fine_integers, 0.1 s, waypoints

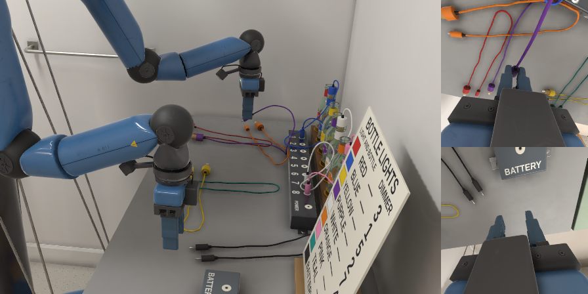R 421 -250 127, 0 0 -100, 0 -100 0, 41. L 516 415 122, 0 0 -100, 17 -99 0, 13. Base. Camera 582 -996 675, -9 90 -43, 99 12 3
42084,-24983,12713,-31392,34,0,4120,51592,41458,12193,-31299,-2615,-19,1274,0,0,0

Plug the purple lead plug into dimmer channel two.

41980,-24998,12771,-31388,34,-12,4120,58899,40609,13964,-30584,-892,-6389,0,-40,81,-5
